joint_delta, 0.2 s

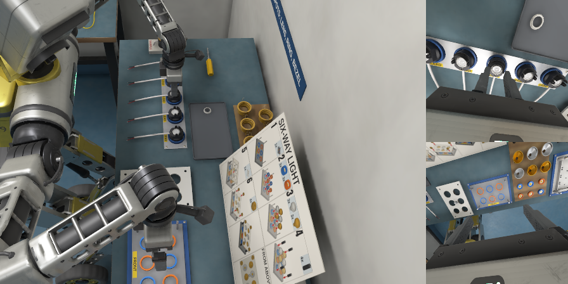R joints 14 111 9 114 -61 102 -153, 301 -390 311, 0 0 -100, 0 -100 0, 110. L joints 93 57 -109 122 83 -76 65, 363 218 61, 0 0 -100, -1 -100 0, 30. Torso joints 335. Base. Camera 318 -680 1081, 12 55 -83, 99 -11 7

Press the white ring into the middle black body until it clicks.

L494500497501489507503470
